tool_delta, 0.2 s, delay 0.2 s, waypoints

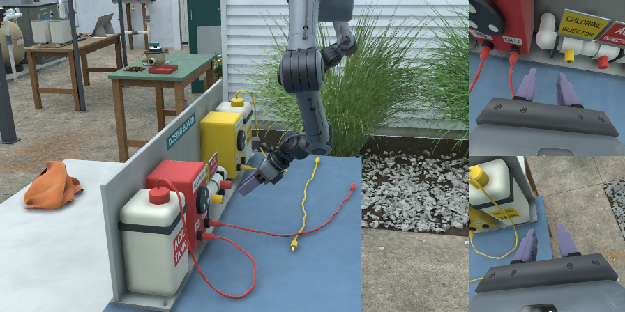R 238 533 2169, -69 70 17, 24 0 97, 40. L 21 654 1457, -70 69 17, 23 0 97, 40. Base. Camera 810, -1 35 94, 100 2 0

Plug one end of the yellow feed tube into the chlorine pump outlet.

R499500500500500500500 L499501500500501500500 B498387495
